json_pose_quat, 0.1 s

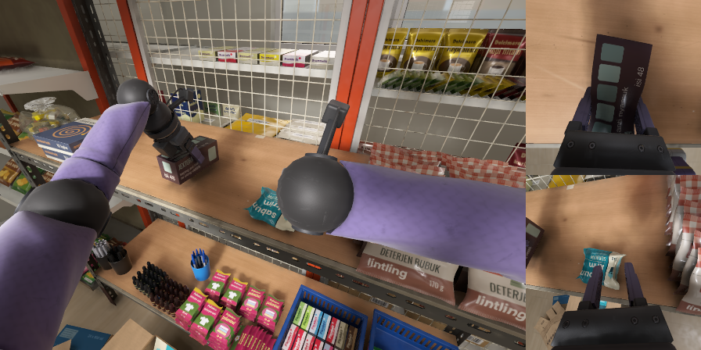R 436 107 102, 79 23 -56, 20 -97 -11, 30. L 506 404 56, 50 -3 -87, -6 -100 0, 49. Camera 136 41 323, 76 35 -55, 42 -91 0
{"right": {"position": [0.436, 0.107, 0.102], "rotation": [0.095, -0.882, -0.065, -0.458], "gripper": 0.030}, "left": {"position": [0.506, 0.404, 0.056], "rotation": [0.009, 0.966, -0.027, 0.258], "gripper": 0.049}}

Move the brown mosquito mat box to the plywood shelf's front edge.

{"left": {"position": [0.507, 0.404, 0.056], "gripper": 0.046}}
